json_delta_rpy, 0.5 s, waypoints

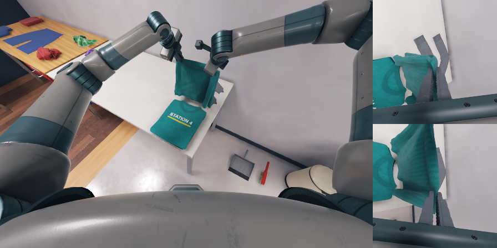R 723 -141 1150, 66 -9 -75, 59 -56 59, 7. L 824 32 1147, 56 -27 -79, 67 -42 62, 8. Base. Head 0 57. Camera 128 -1 1547, 54 0 -84, 0 -100 0

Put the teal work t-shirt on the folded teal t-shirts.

{"right": {"position": {"x": -66.0, "y": 38.7, "z": -46.9}, "rotation": {"roll": -0.1, "pitch": 0.1, "yaw": 0.1}}, "left": {"position": {"x": -65.9, "y": 38.5, "z": -46.7}, "rotation": {"roll": -0.1, "pitch": 0.2, "yaw": 0.1}, "grip": 0.05}, "head": {"pan": -0.1, "tilt": 0.0}}
